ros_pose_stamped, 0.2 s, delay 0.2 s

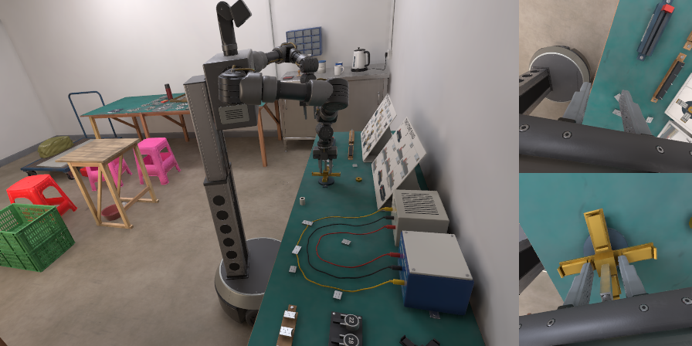R 427 -37 68, 0 0 -100, 96 -27 0, 37. L 408 331 231, 1 0 -100, 98 -17 1, 42. Base. Camera 218 -1349 780, -8 88 -46, 99 2 -13
right_pose: {position: {x: 0.4267, y: -0.0366, z: 0.0679}, orientation: {x: 0.797, y: 0.604, z: -0.001, w: 0.002}}
right_gripper: {position: 0.0368}
left_pose: {position: {x: 0.4080, y: 0.3305, z: 0.2306}, orientation: {x: 0.766, y: 0.643, z: 0.001, w: 0.003}}
left_gripper: {position: 0.0416}
base: {forward: 0.0000, left: 0.0000, turn_left: 0.000}

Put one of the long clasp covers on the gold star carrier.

right_pose: {position: {x: 0.4275, y: -0.0577, z: 0.0902}, orientation: {x: 0.798, y: 0.603, z: -0.002, w: 0.001}}
left_pose: {position: {x: 0.4081, y: 0.3305, z: 0.2306}, orientation: {x: 0.766, y: 0.643, z: 0.001, w: 0.003}}
